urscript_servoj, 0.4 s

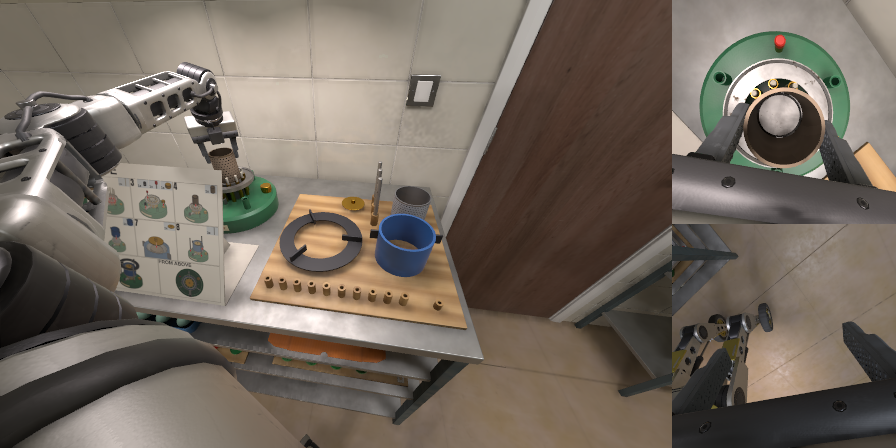R joints 137 103 -114 134 -81 112 -145, 250 -379 214, 0 0 -100, 0 -100 0, 110. L joints 98 72 -92 53 -105 81 44, 458 674 196, 16 31 -94, 89 -46 0, 67. Torso joints 458. Base. Head 33 41. Camera 111 46 479, 63 41 -66, 54 -84 0
servoj([2.3942, 1.7995, -1.9960, 2.3459, -1.4177, 1.9614, -2.5251]) # right
rq_move(0) # right
servoj([1.7025, 1.2543, -1.6108, 0.9271, -1.8360, 1.4111, 0.7731]) # left
rq_move(99) # left
set_torso([0.458])
set_base([0.000, 0.000, 0.0000])
set_head([0.5758, 0.7169])

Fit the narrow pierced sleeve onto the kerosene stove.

servoj([1.6941, 1.2557, -1.6108, 0.9280, -1.8317, 1.4031, 0.7740]) # left
rq_move(64) # left
set_base([0.000, 0.000, -0.0001])
